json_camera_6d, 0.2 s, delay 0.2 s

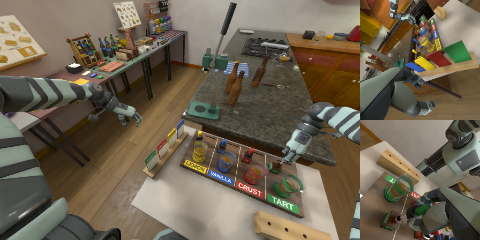R 440 150 536, 0 70 71, -70 50 -50, 22, tips 13 21 104, 20 56 105, 5 56 105, -9 36 47. L -224 21 613, 0 70 71, -99 9 -9, 37, tips 13 -15 104, 20 -64 105, 5 -64 105, -9 -34 55. Base. Camera 640, 0 -70 -71
{"right": {"position": [0.440, 0.150, 0.536], "rotation": [0.711, 0.502, -0.493, -0.704, 0.502, -0.502], "gripper": 0.022, "thumb": [0.013, 0.021, 0.104], "index": [0.020, 0.056, 0.105], "middle": [0.005, 0.056, 0.105], "ring": [-0.009, 0.036, 0.047]}, "left": {"position": [-0.224, 0.021, 0.613], "rotation": [0.130, 0.704, -0.699, -0.992, 0.090, -0.093], "gripper": 0.037, "thumb": [0.013, -0.015, 0.104], "index": [0.020, -0.064, 0.105], "middle": [0.005, -0.064, 0.105], "ring": [-0.009, -0.034, 0.055]}, "base": [0.000, 0.000, 0.000]}

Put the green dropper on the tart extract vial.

{"right": {"position": [0.441, 0.166, 0.554], "rotation": [0.711, 0.498, -0.497, -0.704, 0.497, -0.507], "gripper": 0.007, "thumb": [0.014, 0.033, 0.101], "index": [0.019, 0.048, 0.103], "middle": [0.005, 0.050, 0.103], "ring": [-0.009, 0.035, 0.047]}, "left": {"position": [-0.224, 0.021, 0.613], "rotation": [0.130, 0.704, -0.699, -0.992, 0.091, -0.093], "gripper": 0.037, "thumb": [0.013, -0.015, 0.104], "index": [0.019, -0.064, 0.106], "middle": [0.005, -0.063, 0.105], "ring": [-0.008, -0.034, 0.055]}, "base": [0.000, 0.000, 0.000]}
